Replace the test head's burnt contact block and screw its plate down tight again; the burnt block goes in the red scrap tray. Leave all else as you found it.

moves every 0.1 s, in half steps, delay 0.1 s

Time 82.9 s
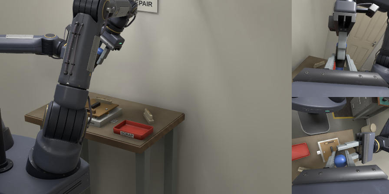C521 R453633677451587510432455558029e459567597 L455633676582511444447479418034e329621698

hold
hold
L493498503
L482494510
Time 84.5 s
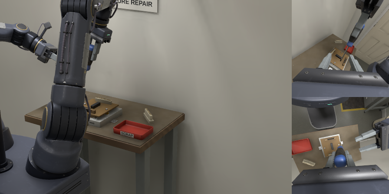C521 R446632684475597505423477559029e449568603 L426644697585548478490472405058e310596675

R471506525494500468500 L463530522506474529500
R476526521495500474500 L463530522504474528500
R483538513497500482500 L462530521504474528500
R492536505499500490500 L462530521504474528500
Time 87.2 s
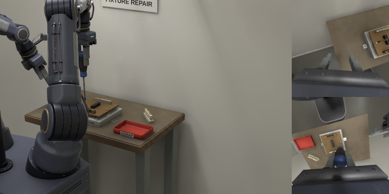C521 R439641690500600500425500566029e435572612 L399665713534591525559500420058e329570653

R499514495
R500518496
R499512497502486501500
R501508498500472500500
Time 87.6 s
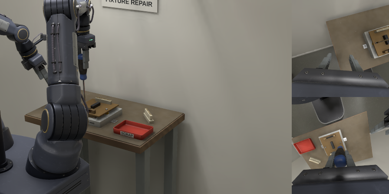C521 R439643689500600500428500570029e435572612 L399665713534590526559500420058e329570653

R501508498500454500500
R502508497500438500500
R502508497502416501500
R504508498502400501500
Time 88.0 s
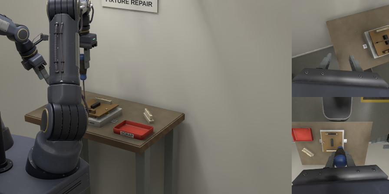C521 R439643689500600500407500537029e437572612 L399665713534590525559500420058e329570653

R504508498500392500500
R503508499500388500500e524502503
R501508498500390500500
R501508498502388501500
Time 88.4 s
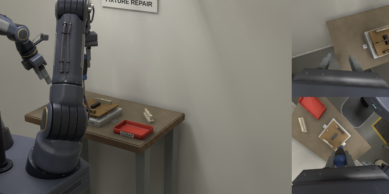C521 R440643689500600500408500462029e443572612 L399665713534590525559500420058e329570654

R501508498501388503500
R503508499499388502500
R501508498500388500500
R501508498500388500500
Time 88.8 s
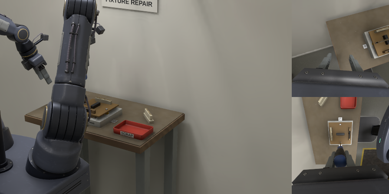C521 R440643690500600500464500407029e449573612 L399665713534590525559500420058e329570654

R501508498499388502500
R500506500499390502500
R499506497499390502500e520510505
R499506497500388500500
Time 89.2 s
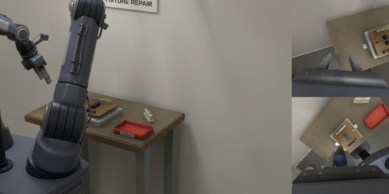C521 R440643690500600500533500406029e455574613 L399665713534590525559500420058e329570653

R499506497500390500500
R499506497499390502500
R499506497499388502500
R499506497500398500500
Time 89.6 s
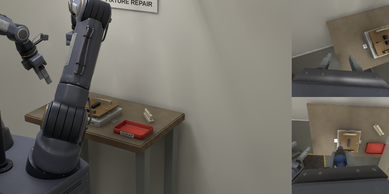C521 R440643690500600501595500469029e459576614 L399665713534590526559500420058e329571653

R499506497500436500500
R500506496499474502500
hold
hold
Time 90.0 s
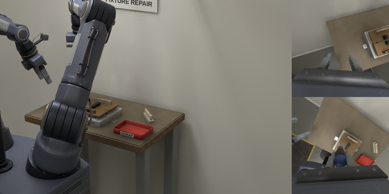C521 R439643690500600501600500507029e462578615 L399665713534590525559500420058e329571653

R499494497
R499484497498506499500
R502484497500546500500
R502492497500588500500
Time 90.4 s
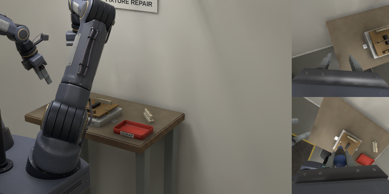C521 R439641690500600500600500502029e462578615 L399665713534591525559500420058e329571653

R503496495500610500500
R502496497500612500500
R502498497500612500500e474488493
R502498497500614500500
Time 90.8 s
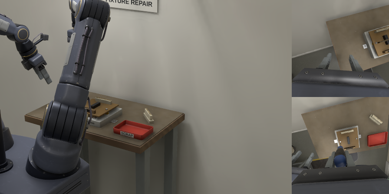C521 R440641690500600500571500430029e458576614 L399665713534591525559500420058e329570653

R500498496500614500500
R501498494500614500500
R501498494500612500500
R500498496500612500500
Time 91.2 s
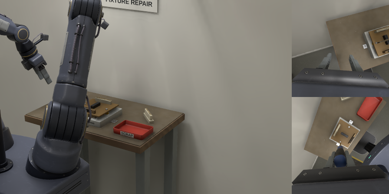C521 R440641690500600500496500400029e453573612 L399665713534591525559500420058e329570653

R498498496500614500500
R499500495500614500500
R500500496500612500500e468496499
R500498496499612502500
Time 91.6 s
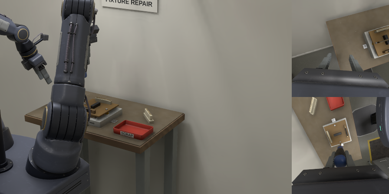C521 R440641689500600500423500437029e448572611 L399665713534591525559500420058e329570653

R498498496499612502500
R498498496500614500500
R497498498500614500500
R498498499500614500500
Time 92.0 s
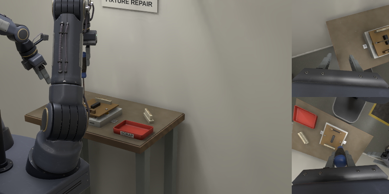C521 R439641689500600500400500504029e441571611 L399665713534591525559500420058e329570653

R501498498500614500500
R499498497500610500500e465504504
R499498497500614500500
R498498499500614500500
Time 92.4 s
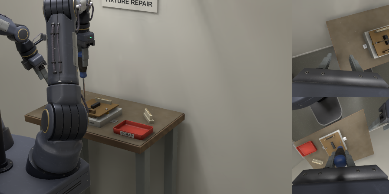C521 R439641689500600500444500583029e435572611 L399665713534591525559500420058e329570653

R500498500500614500500
R502498501500612500500
R501498498500614500500
R501498498500614500500
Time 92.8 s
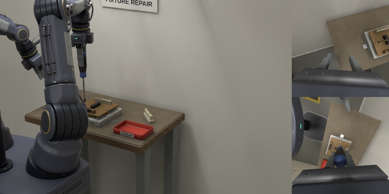C521 R439641690500600500524500597029e428573613 L399665713534591525559500420058e329570653

R501500498500614500500e463514508
R503498499500612500500
R503498499500612500500
R504498498500606500500
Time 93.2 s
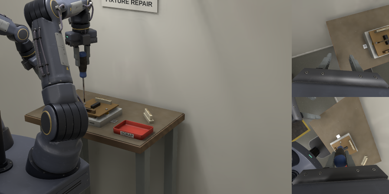C521 R439641690500600500589501546029e421576614 L399665713534591525559500420058e329570653

R502498497501566498500
hold
hold
R502498497500500500500
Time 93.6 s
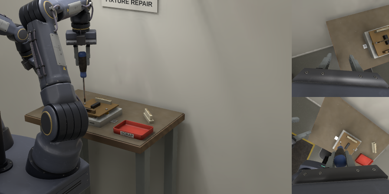C521 R439641690500600500600500508029e417578615 L399665713534591525559500420058e329570653

hold
R499500497
R499510497
R499520497499492502500
R499516497499454502500
R500506496500412500500
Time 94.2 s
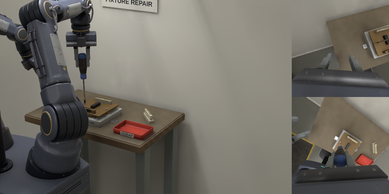C521 R439643690500600500599500510029e417578615 L399665713534590525559500419058e329570653

R500506496502392501500
R500506496501386503500e529490494
R500506496500386500500
R500506496500386500500
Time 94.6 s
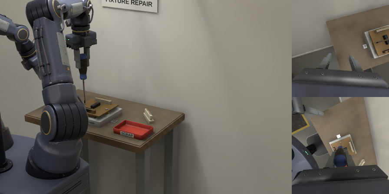C521 R439643690500600500568500573029e423575614 L399665713534590525559500419058e329570653

R500506496501386503500
R501506494501388503500
R501506494502384501500
R500506496500386500500
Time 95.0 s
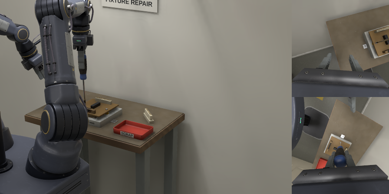C521 R439643690500600500491500600029e430573612 L399665713534590525559500419058e329571653

R502506497499386502500
R502506497499384502500
R503506495501386503500
R503506495501384503500e528498500
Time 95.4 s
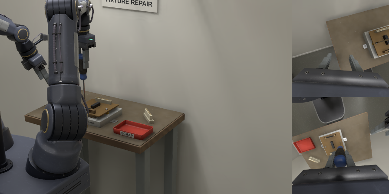C521 R439643689500600500427500569029e437572612 L399665713534590525559500419058e329571653

R502506497499386502500
R501506498500386500500
R502506497500384500500
R502506497499384502500
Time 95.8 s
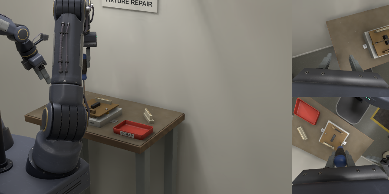C521 R440643689500600500400500492029e443572612 L399665713534590525559500420058e329570653

R504506498499386502500
R503506499499386502500
R501506498499386502500
R501506498500388500500
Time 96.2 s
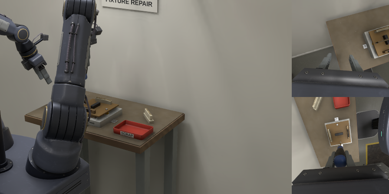C521 R440643690500600500449500414029e449573612 L399665713534590525559500419058e329570653

R501506498500388500500
R501506498499384502500
R501506498499384502500e521510508
R499506497500384500500
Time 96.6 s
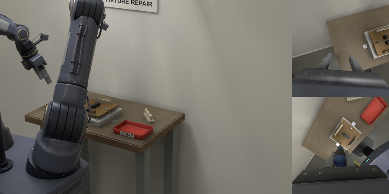C521 R440643690500600500528500404029e455575614 L399665713534590525559500420058e329570653

R499506497500386500500
R499506497500384500500
R499506497499384502500
R499506497500392500500
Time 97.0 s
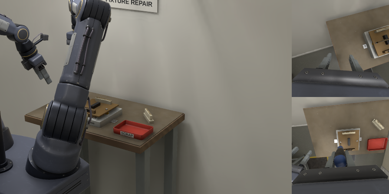C521 R440643690500600500590500457029e459576615 L399665713534590525559500420058e329570653

R499506497500432500500
hold
hold
hold
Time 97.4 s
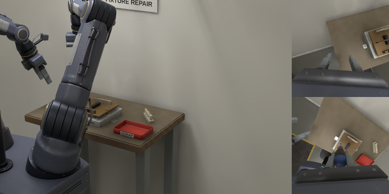C521 R439643690500600500600500507029e462578615 L399665713534590525559500419058e329570653

R502494497
R502484497499506502500
R502482497500546500500
R502492497500588500500
R502498497500608500500
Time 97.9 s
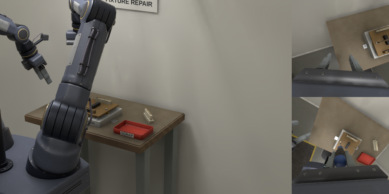C521 R440641690500600500600500493029e462577615 L399665713534591525559500419058e329570653

R504498498500614500500
R502498497500612500500
R502498497500610500500e471490494
R503498495500610500500
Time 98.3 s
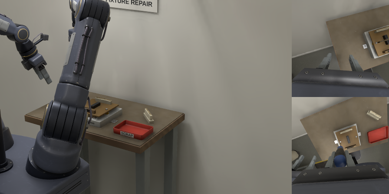C521 R440641690499600500563500422029e457575614 L399665713534591525559500420058e329570653

R501496494498612499500
R501498494498612499500
R500500496500612500500
R499498495500614500500
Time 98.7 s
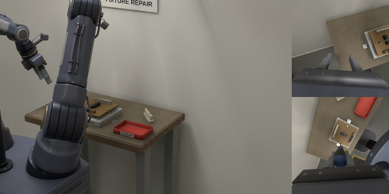C521 R440640690500600500496500400029e452573612 L399665713534591525559500419058e329570653

R499498495500612500500
R498498496500610500500
R499500497500612500500
R499498497500612500500
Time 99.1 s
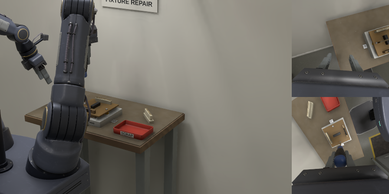C521 R440641689500600500422500437029e447572611 L399665713534591525559500420058e329570653

R499498495500614500500
R498498496499612502500e465498500
R498498496499614502500
R498498499500612500500
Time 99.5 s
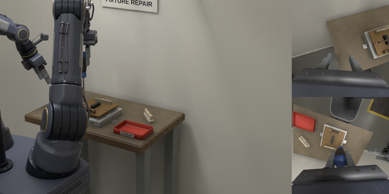C521 R439641689499600500403499525029e440571611 L399665713534591525559500420058e329570653

R498498499500614500500
R498498499500612500500
R501498498500612500500
R501500498500614500500
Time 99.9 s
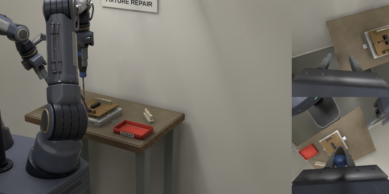C521 R439641689499600500453500588029e434572611 L399665713534591525559500420058e329570653

R500498500500612500500
R500498500500614500500
R501498498500612500500e464514509
R503498499500614500500
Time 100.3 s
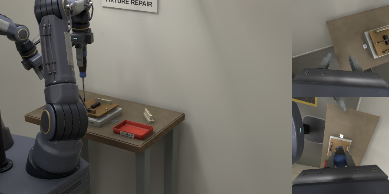C521 R439641690500600500534500594029e427573612 L399665713534591525559500420058e329570653

R503498499500612500500
R503498499500612500500
R504498498500606500500
R502498497500566500500
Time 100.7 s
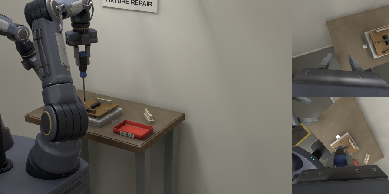C521 R439641690500600500593500536029e420576614 L399665713534590525559500420058e329571653

hold
hold
R499500497500500500500
hold
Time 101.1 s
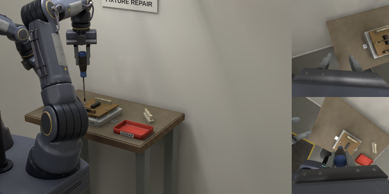C521 R439640690500600500600500508029e418577615 L399665713534590525559500420058e329571653

hold
R502510497
R502520497500492500500
R500514496500454500500
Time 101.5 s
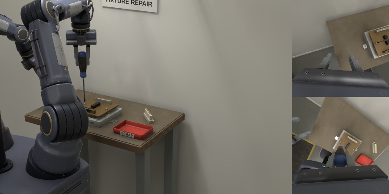C521 R439641690500600500600500508029e418577615 L399665713534590525559500419058e329571653

R498506496500412500500
R500506496500392500500e525490497
R500506496500388500500
R500506496500386500500
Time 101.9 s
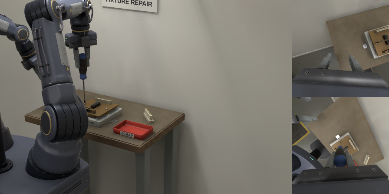C521 R439643690500600500582500558029e422576614 L399665713534590525559500420058e329571653

R501506494499386502500
R503506495499386502500
R503506495499388502500
R501506494500388500500
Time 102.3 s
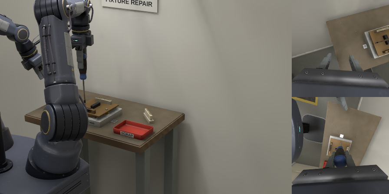C521 R439643690500600500511500599029e429573613 L399665713534590525559500419058e329571653

R501506494500384500500
R503506495500384500500e529496499
R505506496499386502500
R502506497499388502500
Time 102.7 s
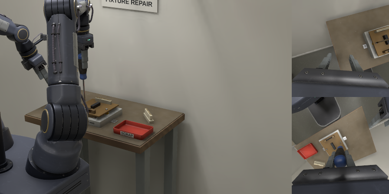C521 R439643689500600500442500581029e436572612 L399665713534590525559500419058e329570653

R502506497500384500500
R502506497500386500500
R504506498499384502500
R504504498499384502500
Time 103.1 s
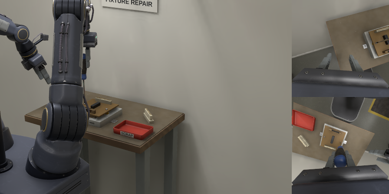C521 R439643689500600500400500502029e442572612 L399665713534590525559500419058e329570653

R504504498499386502500e526504504
R502504497500386500500
R501504498500386500500
R501504498500386500500
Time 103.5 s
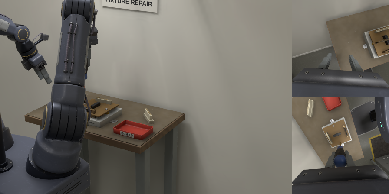C521 R440643690500600500432500427029e448573612 L399665713534590525559500419058e329570653

R501504498499386502500
R501504498500386500500
R501504498500386500500
R501504498500386500500
